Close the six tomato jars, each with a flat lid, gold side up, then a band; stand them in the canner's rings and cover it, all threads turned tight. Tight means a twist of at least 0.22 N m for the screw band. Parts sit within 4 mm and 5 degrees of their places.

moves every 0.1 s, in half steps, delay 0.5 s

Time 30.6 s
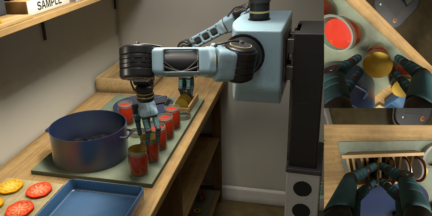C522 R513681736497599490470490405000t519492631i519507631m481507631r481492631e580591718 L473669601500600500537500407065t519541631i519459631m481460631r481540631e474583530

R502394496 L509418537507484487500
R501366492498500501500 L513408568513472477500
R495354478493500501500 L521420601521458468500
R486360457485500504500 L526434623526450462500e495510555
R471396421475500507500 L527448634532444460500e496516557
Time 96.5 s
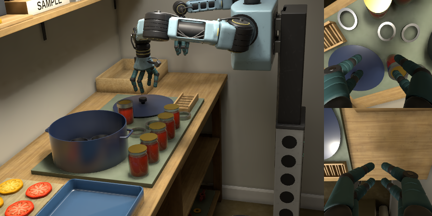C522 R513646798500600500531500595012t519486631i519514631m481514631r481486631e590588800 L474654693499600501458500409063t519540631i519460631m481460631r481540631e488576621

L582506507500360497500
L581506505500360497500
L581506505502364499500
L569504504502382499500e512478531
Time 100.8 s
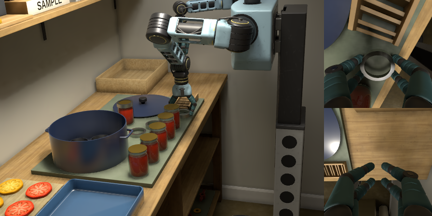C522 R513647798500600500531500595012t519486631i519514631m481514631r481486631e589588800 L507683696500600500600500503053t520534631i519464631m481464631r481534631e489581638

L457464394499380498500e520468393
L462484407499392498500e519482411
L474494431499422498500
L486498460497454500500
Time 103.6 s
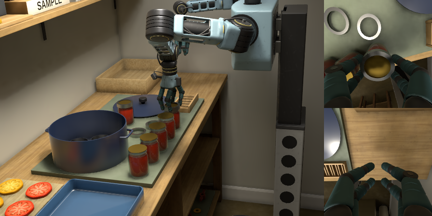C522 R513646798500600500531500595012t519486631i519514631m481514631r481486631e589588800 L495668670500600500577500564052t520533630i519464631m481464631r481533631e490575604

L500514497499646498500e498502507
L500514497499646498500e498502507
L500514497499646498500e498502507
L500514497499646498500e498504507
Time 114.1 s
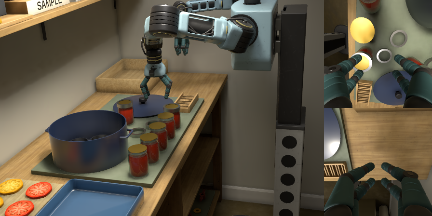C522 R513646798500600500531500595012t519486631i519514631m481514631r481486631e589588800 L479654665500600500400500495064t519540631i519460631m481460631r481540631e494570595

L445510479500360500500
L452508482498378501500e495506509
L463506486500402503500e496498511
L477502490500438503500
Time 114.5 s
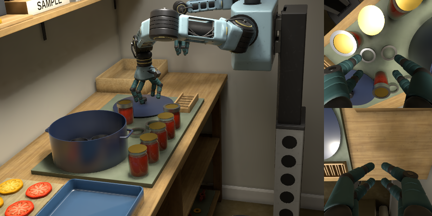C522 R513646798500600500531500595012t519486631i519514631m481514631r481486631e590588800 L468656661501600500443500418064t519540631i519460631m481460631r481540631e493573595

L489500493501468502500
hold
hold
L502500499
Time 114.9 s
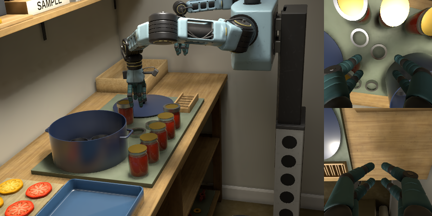C522 R513646798500600500531500595012t519486631i519514631m481514631r481486631e590588800 L460657659501600500506499400064t519540631i519460631m481460631r481540631e492574595

hold
L503518500t500502500i500498500m500498500r500502500
L503548500e489538509
L503582500
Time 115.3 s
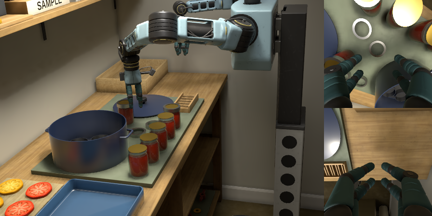C522 R513646798500600500531500595012t519486631i519514631m481514631r481486631e590588800 L459657658501600500515500401064t519540631i519460631m481460631r481540631e492574595

L501612502
L502624499500500503500
L502626499
Re497498500 L503608498e492568522
L503582498
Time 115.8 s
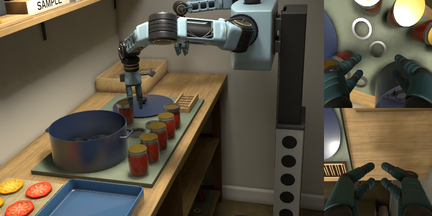C522 R513647798500600500531500595012t519486631i519514631m481514631r481486631e590588800 L459662659501600500515500401066t519541631i519459631m481459631r481541631e491578596

L503552498
L503526498
L502510499
hold
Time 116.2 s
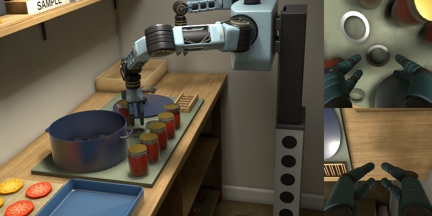C522 R513646798500600500531500595012t519486631i519514631m481514631r481486631e590588800 L459681659500600499515499401067t519542631i519458631m481458631r481542631e489589601

hold
hold
hold
Lt500494500i500506500m500507500r500494500
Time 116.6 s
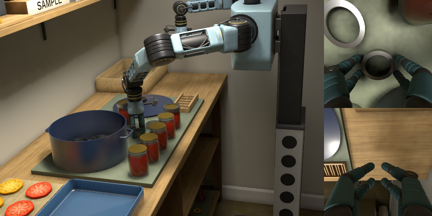C522 R513646798500600500531500595012t519486631i519514631m481514631r481486631e590588800 L459690659500600500515500401067t519542631i519458631m481458631r481542631e489593602

Lt500488500i500512500m500513500r500488500
Lt500488500i500512500r500488500
Lt500499500i500503500m500503500r500497500
Lt500490498i500519497m500519497r500482497
Lt500480495i500534490m500534490r500467490
Lt500473492i500541485m500542485r500458485
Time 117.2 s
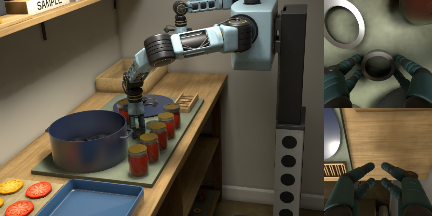C522 R513646798500600500531500595012t519486631i519514631m481514631r481486631e590588800 L459690659500600500515500401059t519537631i519462631m481463631r481538631e489593602

hold
Lr500460486
Lt499476494
L502494499
L503468498500496500500
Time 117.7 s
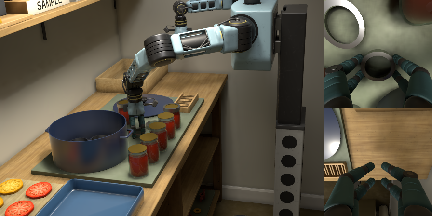C522 R513647798500600500531500595012t519486631i519514631m481514631r481486631e590588800 L459690659500600500515500401053t519534631i519465631m481465631r481535631e489593602

L506434495500486500500
L517398492500460500500
L528374488500432500500e518438452
L539374485500402500500e523436451
L545386480502384499500e525442455
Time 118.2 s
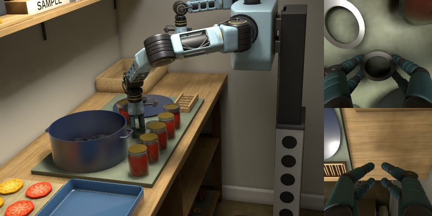C522 R513647798500600500531500595012t519486631i519514631m481514631r481486631e590588800 L459689659500600500515500401052t520534630i519465631m481465631r481535631e489593601

L549414479500372497500
L549440479500368497500
L549462479500366497500
L549474479499368498500
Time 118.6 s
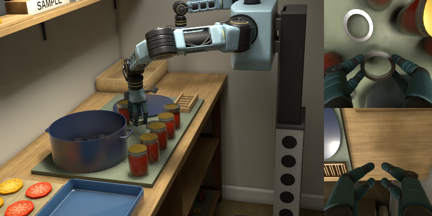C522 R513647798500600500531500595012t519486631i519514631m481514631r481486631e590588800 L462671658499600500545500411052t520534630i519465631m481465631r481535631e491584594

L549484479499368498500e517490474
L551492477500368500500e517492476
L549496479500368500500e517494476
L551498477500368500500e519498472
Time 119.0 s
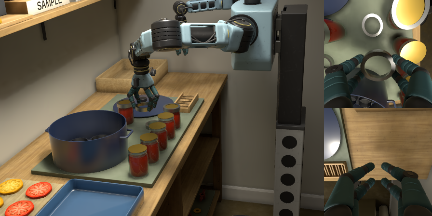C522 R513646798500600500531500595012t519486631i519514631m481514631r481486631e589588800 L470660655500600500593500463052t520534630i519465631m481465631r481535631e495578587

L549498479502368499500e519502475
L549500479502372499500
L542500482502388499500
L534500485499412498500e511520481
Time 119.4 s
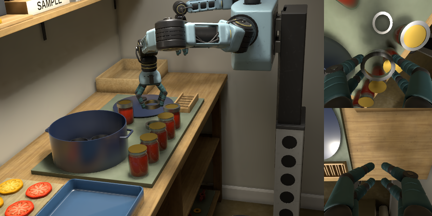C522 R513646798500600500531500595012t519486631i519514631m481514631r481486631e589588800 L478658651500600500593500536052t520534630i519465631m481465631r481535631e499577582

L522500493499444498500e506520485
L512500496e502514493
hold
hold
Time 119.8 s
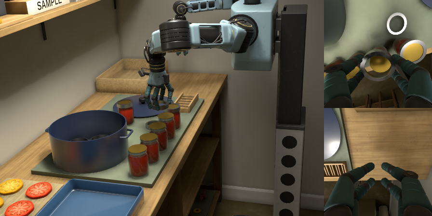C522 R513646798500600500531500595012t519486631i519514631m481514631r481486631e589588800 L486657648500600501541499591052t520534630i519465631m481465631r481535631e502578577

hold
hold
Li501540486m501540485r501460486
Li501540486m501540485r501460486
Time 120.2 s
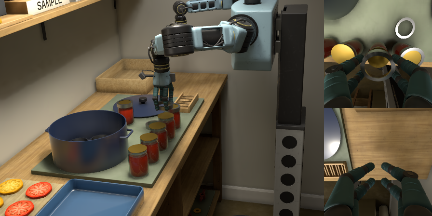C522 R513647798500600500531500595012t519486631i519514631m481514631r481486631e589588800 L488658647500600500524500597052t520534630i519465631m481465631r481535631e503580575

Li501540486m501540485r501460486
Li501540486m501540485r501461486
Li501540486m501540485r501461486
Li501540486m501540485r501461486
Li502540486m502540485r502460486
Li502540486m502540485r502460486
Li502540486m502540485r502460486
L503510500t499470490i502548478m501548478r502453479
L506530501t499469489i501549476m501550476r502451477
L508548501497500500500t499468489i502550476m502550475r502450476
L506556501i502550476m502550475r502451476
L504552499i502550476m502550475r502451476
L502540499i502550476m502550475r502451476e492528506
L502526499501524502500i502550476m502550476r502451477e497522500
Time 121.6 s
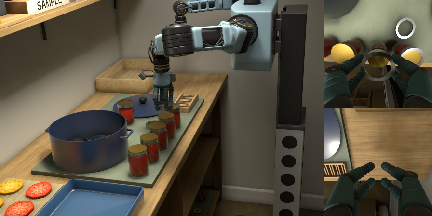C522 R513646798500600500531500595012t519486631i519514631m481514631r481486631e589588800 L488658647501600500524500597052t520533630i519465631m481465631r481535631e502581576

L502514499503568500500e498512501
L505512496502608499500
L503512498500634500500
L503514498500642500500
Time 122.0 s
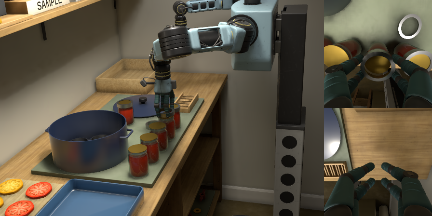C522 R513646798500600500531500595012t519486631i519514631m481514631r481486631e589588800 L489668648501600498524501597052t520533630i519465631m481466631r481534631e500584578

L505514496500646500500e496498508
L505514496500646500500e496494508
L503514498499646498500
L503514498499646498500e498510501
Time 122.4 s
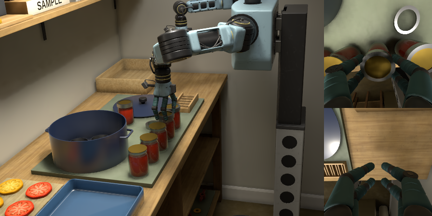C522 R513646798500600500531500595012t519486631i519514631m481514631r481486631e589587800 L489668648500600499558501582051t520533630i519465631m481465631r481534631e500585578

L503514498499646498500
L503514498500646500500
L503514498500646500500
L503514498499646498500
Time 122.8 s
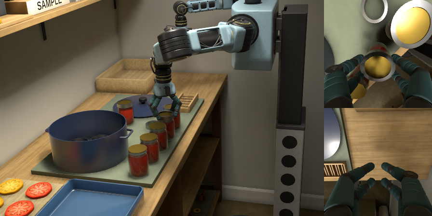C522 R513647798500600500531500595012t519486631i519514631m481514631r481486631e589588800 L489669648499600499600501504051t520532630i519465631m481465631r481534631e500584578

L503514498499646498500e497496505
L503514498499646498500e498504501
L503514498499646498500e500512497
L503514498499646498500e500514497
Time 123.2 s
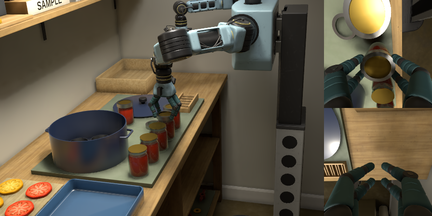C522 R513646798500600500531500595012t519486631i519514631m481514631r481486631e589588800 L489669648498600500578501438051t520533630i519465631m481465631r481534631e500585578

L503514498499646498500e499506498
L503514498500646500500e497498505
L503514498500646500500e495496509
L503514498500646500500e495494507
